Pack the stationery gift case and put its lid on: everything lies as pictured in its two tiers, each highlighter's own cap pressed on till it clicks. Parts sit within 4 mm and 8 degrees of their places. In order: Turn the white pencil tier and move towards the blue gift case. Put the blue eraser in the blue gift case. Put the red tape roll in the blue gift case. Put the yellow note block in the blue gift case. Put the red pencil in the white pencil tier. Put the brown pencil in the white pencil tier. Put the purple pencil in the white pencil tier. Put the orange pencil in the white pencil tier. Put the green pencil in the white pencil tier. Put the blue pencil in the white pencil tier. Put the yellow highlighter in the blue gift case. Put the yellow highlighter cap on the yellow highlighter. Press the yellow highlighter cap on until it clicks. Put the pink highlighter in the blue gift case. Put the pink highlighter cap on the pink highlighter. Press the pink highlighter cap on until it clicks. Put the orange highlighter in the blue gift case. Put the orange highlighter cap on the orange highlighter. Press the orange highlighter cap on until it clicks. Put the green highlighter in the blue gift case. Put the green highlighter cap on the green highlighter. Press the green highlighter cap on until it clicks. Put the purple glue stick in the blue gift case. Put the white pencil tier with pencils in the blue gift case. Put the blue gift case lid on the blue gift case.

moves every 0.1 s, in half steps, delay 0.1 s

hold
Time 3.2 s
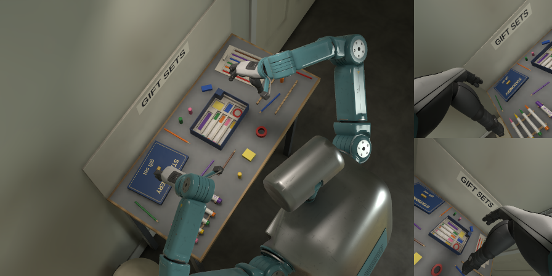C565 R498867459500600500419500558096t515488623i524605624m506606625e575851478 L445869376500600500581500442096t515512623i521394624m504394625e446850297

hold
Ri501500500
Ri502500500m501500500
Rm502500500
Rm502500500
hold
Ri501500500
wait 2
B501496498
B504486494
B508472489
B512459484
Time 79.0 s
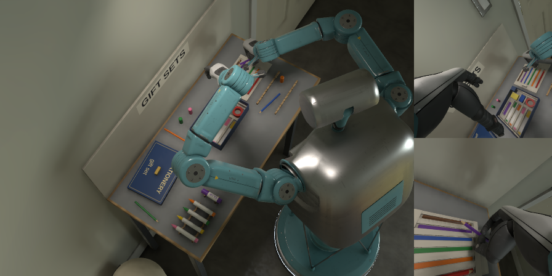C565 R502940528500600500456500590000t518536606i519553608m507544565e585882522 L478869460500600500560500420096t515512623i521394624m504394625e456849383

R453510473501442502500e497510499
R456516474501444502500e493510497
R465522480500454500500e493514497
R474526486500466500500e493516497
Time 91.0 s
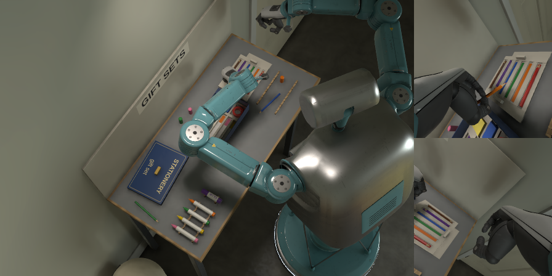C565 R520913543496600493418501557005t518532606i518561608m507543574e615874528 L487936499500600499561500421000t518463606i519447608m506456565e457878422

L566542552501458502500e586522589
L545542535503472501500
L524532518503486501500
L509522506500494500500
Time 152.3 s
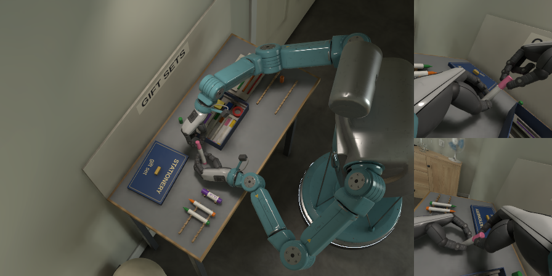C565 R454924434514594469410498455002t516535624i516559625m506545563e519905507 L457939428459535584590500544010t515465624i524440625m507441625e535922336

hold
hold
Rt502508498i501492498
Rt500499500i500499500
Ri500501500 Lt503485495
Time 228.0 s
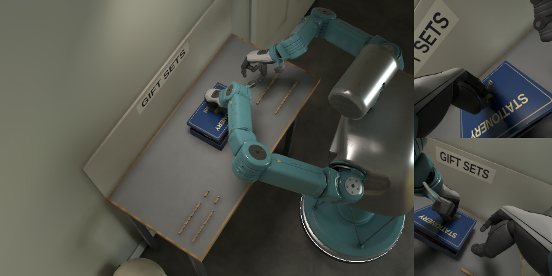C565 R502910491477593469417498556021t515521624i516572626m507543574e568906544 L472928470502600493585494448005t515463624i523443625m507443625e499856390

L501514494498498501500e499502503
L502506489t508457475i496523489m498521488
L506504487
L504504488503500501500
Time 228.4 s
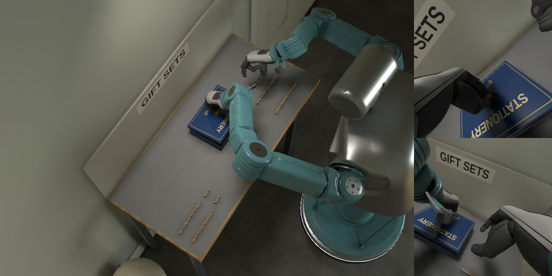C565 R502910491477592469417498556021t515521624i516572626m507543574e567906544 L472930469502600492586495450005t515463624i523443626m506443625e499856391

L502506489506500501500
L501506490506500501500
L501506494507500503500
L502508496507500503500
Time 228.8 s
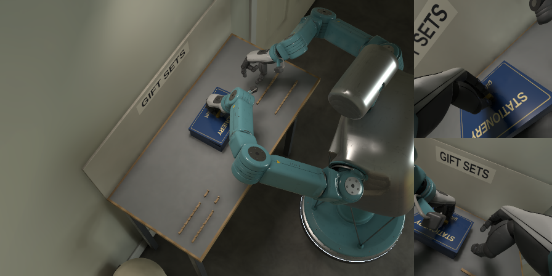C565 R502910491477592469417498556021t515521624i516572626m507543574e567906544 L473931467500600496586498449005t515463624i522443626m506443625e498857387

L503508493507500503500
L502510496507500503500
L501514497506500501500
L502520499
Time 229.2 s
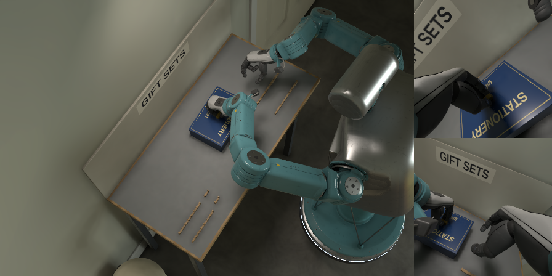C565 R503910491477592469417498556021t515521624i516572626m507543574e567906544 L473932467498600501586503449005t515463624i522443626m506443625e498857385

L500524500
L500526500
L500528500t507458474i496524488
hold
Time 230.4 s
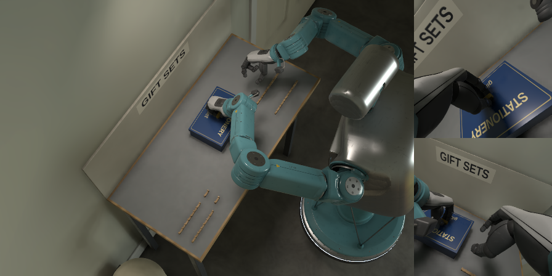C565 R503910491477592469417498556021t515521624i516572626m507543574e567906544 L473932467498600502586503450005t516463624i525443626m506443625e498858385

L501490502e505490504
L497474514493500497500e512478521
L492464524489500495500
L496472519491500497500
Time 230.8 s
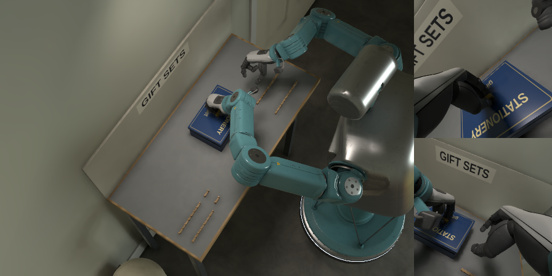C565 R502910491477592469417498556021t515521624i516572626m507543574e567907544 L472928468499600499587500450005t516463624i525443626m506442625e499856386

hold
L498500501
hold
hold
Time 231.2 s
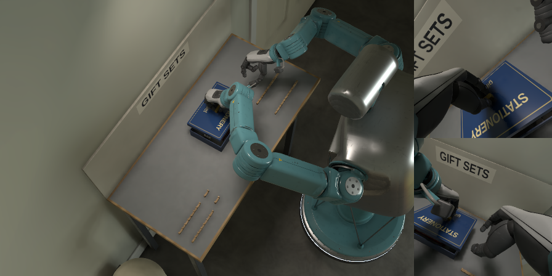C565 R502910491477592469417498556021t515521624i516572626m507543574e567906544 L472926470500600496587497450005t516463624i525443626m506442625e500854390

L499504496501500502500
L499510491
L498512494496500501500
L498512501492500498500
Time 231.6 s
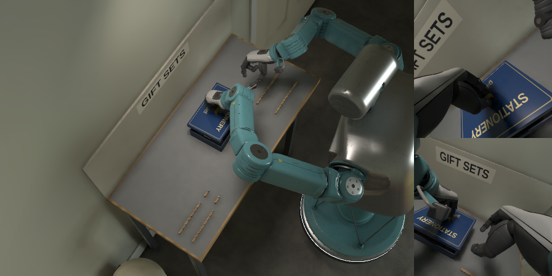C565 R502910491477592469417498556021t515521624i516572626m507543574e567906544 L472927469500600496587498450005t516463624i525443626m506442625e500854389

L499514503
L502514496497500499500
L502508489
L504502488
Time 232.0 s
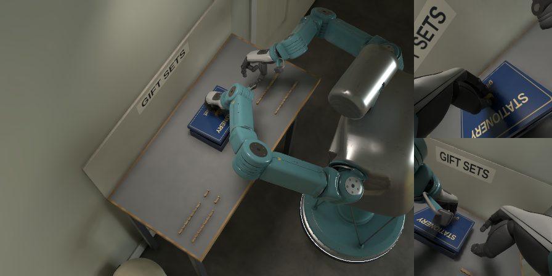C565 R502910491477592469417498556021t515521624i516572626m507543574e567906544 L472930468500600492586496450005t516463624i525443626m506442625e499856390

L505502489503500501500
L503504491506500501500
hold
L501502497
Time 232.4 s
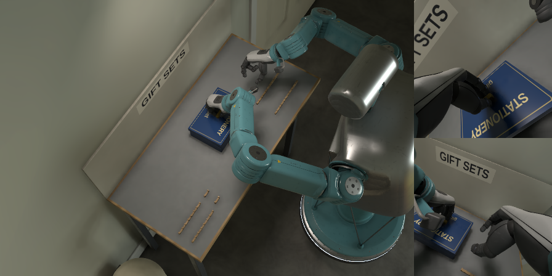C565 R502910491477592469417498556021t515521624i516572626m507543574e567906544 L472931466500600494586497450005t516463624i525443626m506442625e499856388

hold
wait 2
L501502497503500501500
L501504494507500503500
L501506494507500503500
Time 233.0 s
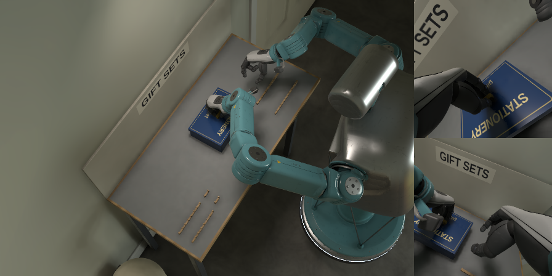C565 R502910491477592469417498556021t515521624i516572626m507543574e567906544 L473931466499600495586498450005t516463624i525443626m506442625e499856387

L501508494507500503500
L502510496507500503500
L501510497507500503500
L500512500
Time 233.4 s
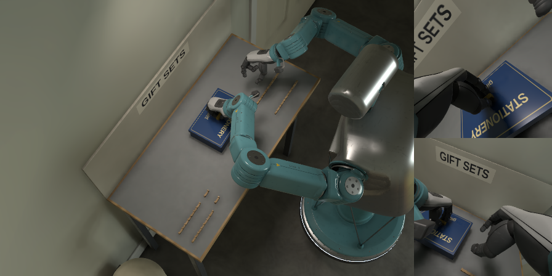C565 R502910491477592469417498556021t515521624i516572626m507543574e567906544 L473933465497600501586503450005t516463624i525443626m506442625e498857384

L500512500
L499510503
L499506503e502498506
hold
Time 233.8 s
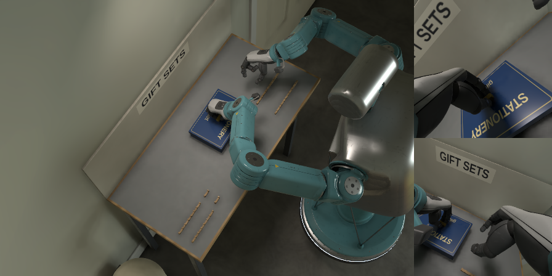C565 R502910491477592469417498556021t515521624i516572626m507543574e567906544 L473935466497600502586504450005t516463624i525443626m506443625e498858385

L500502500
hold
hold
Lt503476490i497512495m500511494
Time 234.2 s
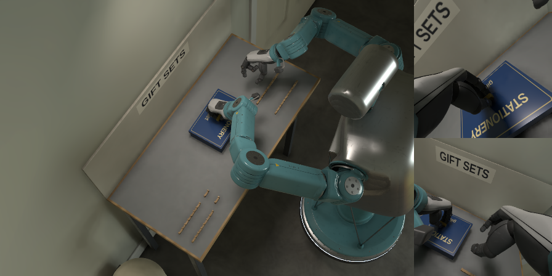C565 R502910491477592469417498556021t515521624i516572626m507543574e567906544 L473935466496600502586504450005t516463624i525443626m506442625e498858385

Lt500499500i500501500m500501500
Lt500501500i500499500m500499500
Lt500501500i500498500m499499500
Lt500501499i500498499m499498499
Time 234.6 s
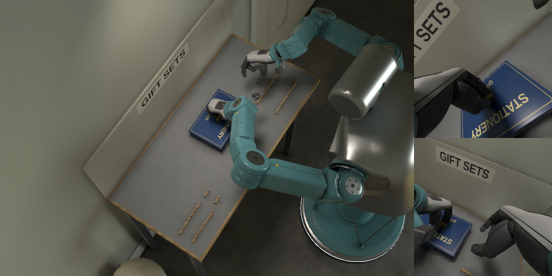C565 R502910491477592469417498556021t515521624i516572626m507543574e567906544 L473935466496600502586504450008t516465624i525442626m506441626e498858385

Lt500502500i500498500m499498500
Lt500509500i499492500m500491500
Lt500510500i499493500m500493500
Lt500511501m501496500
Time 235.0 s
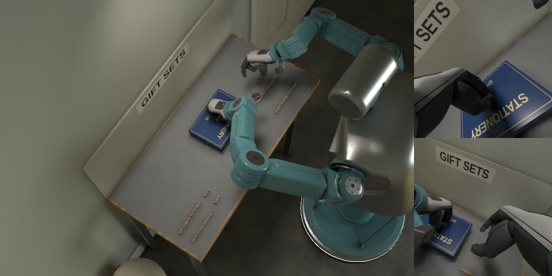C565 R502910491477592469417498556021t515521624i516572626m507543574e567906544 L473935466496600502586504450017t516468624i525437626m506435625e498858385

Lt499508501
L500496500t499506501
L500482500
L499464498t500502501
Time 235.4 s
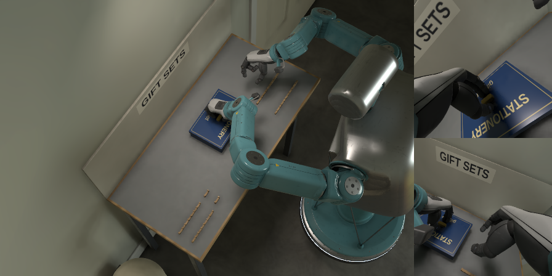C565 R502910491477592469417498556021t515521624i516572626m507543574e567906544 L473935466497600502586504450027t515475624i524433625m506433625e498858385

L499446498t500497500i500501500
L495432489t500496500e516464480
L488422472t500496500
L481432453
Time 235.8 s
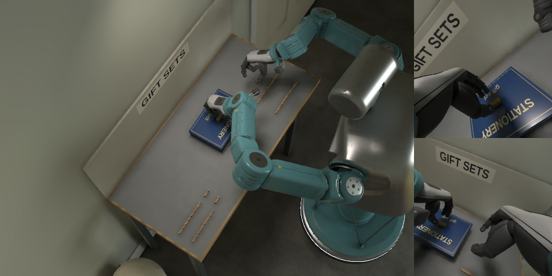C565 R502910491477592469417498556021t515521624i516572626m507543574e567906544 L472922464496600502586504450026t515475625i524434625m507433625e501851379

L475460440
L475486440
L480500451e506500455
L487504470e506498472
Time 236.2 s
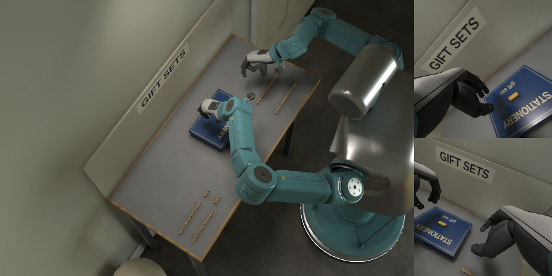C565 R502910491477592469417498556021t515521624i516572626m507543574e567906544 L467915453496600502586504450024t515473625i524434625m507433625e502850369

L495504489e501502490
hold
L500500500
hold
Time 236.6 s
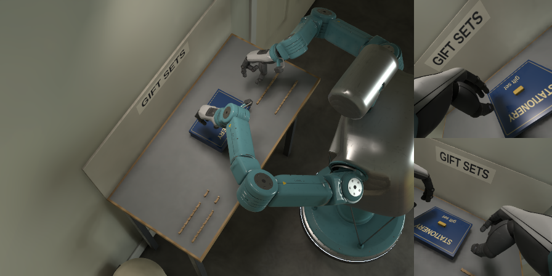C565 R502910491477592469417498556021t515521624i516572626m507543574e567906544 L466916449497600502586504450024t515473625i524434625m507433625e502850366

hold
hold
hold
hold
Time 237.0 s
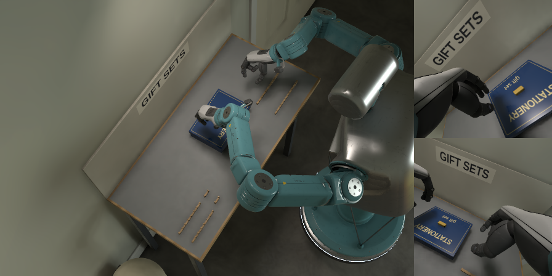C565 R502910491477592469417498556021t515521624i516572626m507543574e567906544 L466915449496600502586504450024t515473625i524434625m507433625e502850366

hold
hold
hold
hold
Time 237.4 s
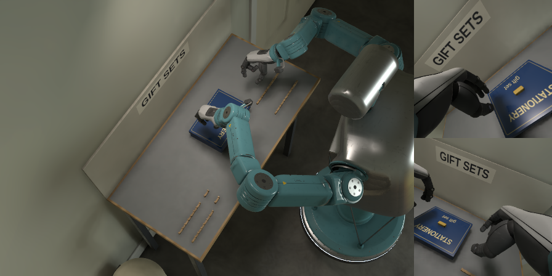C565 R502910491477592469417498556021t515521624i516572626m507543574e567906544 L466915449496600502586504450024t515473625i524434625m507433625e502850366

done
